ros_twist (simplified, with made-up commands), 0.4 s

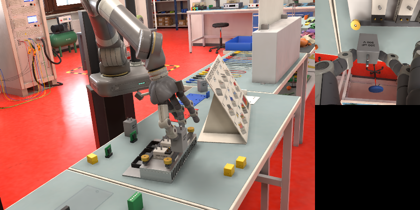R 752 -18 167, 21 17 -96, -66 75 -1, 39, tips 0 -32 176, 30 106 172, 0 31 178, -30 94 176. Base. Camera 1642 -448 606, -87 36 -34, 41 91 -8

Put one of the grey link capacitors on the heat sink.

twist: {linear: {x: -0.232, y: -0.153, z: 0.002}, angular: {x: 0.01, y: -0.01, z: 0.04}}
gripper: {position: 0.025}
thumb: {thumb_x: 0.000, thumb_y: 0.000, thumb_z: 0.000}
index: {index_x: 0.000, index_y: 0.000, index_z: 0.000}
middle: {middle_x: 0.000, middle_y: 0.000, middle_z: 0.000}
ring: {ring_x: 0.000, ring_y: 0.000, ring_z: 0.000}
cmd_vel: {linear: {x: 0.000, y: 0.000}, angular: {z: 0.000}}
